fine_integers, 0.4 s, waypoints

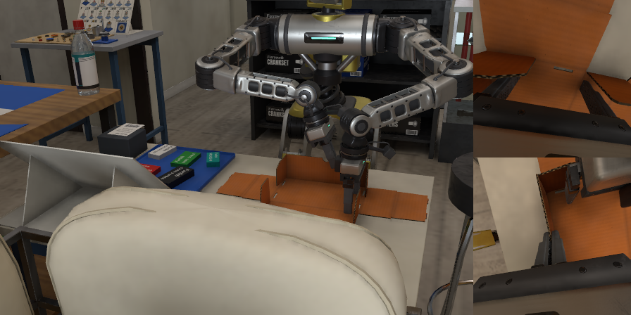R 357 81 65, 3 38 -93, 100 -4 2, 2. L 464 146 15, 0 0 -100, 100 -4 0, 104. Base. Camera 1684 283 640, -87 -32 -38, -33 94 -4
35739,8085,6479,-20508,-19838,-4187,240,46401,14622,1481,-22668,-21734,-48,10380,0,0,0

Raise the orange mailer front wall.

35740,8089,5282,-20504,-19768,-4037,37,47458,14690,3293,-22650,-21751,15,10780,-2,7,2
